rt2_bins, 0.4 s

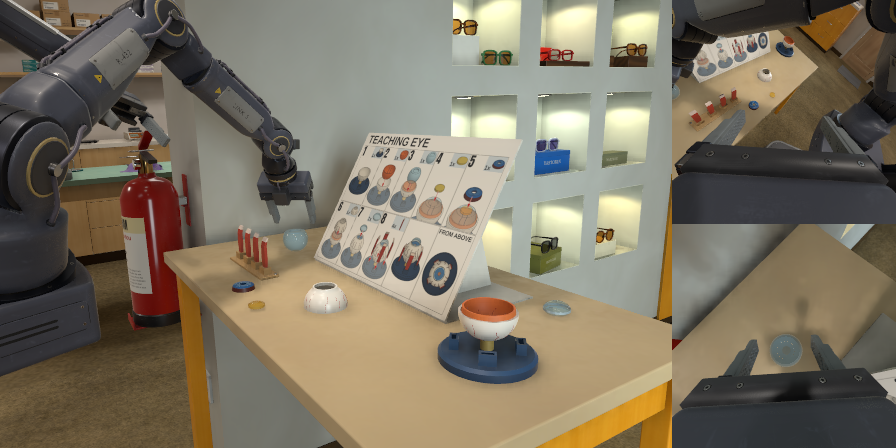R 693 -36 859, 48 24 -84, 45 -89 0, 76. L 370 32 1071, 1 -82 -57, -92 -23 32, 110. Base. Camera -157 -869 1103, 75 63 -22, 63 -77 -3

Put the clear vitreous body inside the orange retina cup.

0 128 127 126 128 128 128 80 128 128 128 128 128 128 0 128 128 128
